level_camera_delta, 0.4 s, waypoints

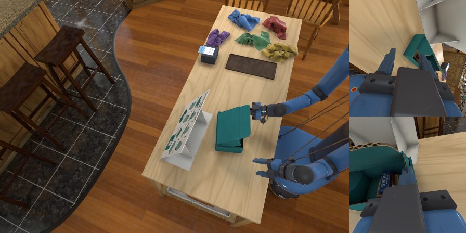R 315 1176 684, -95 28 16, 19 5 98, 2. L 341 1110 322, -61 69 38, -26 -63 73, 60. Base. Camera 1296, -6 87 49, 100 7 0

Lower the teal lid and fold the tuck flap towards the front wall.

R500500500500500500498 L457511551558507454500 B500500500
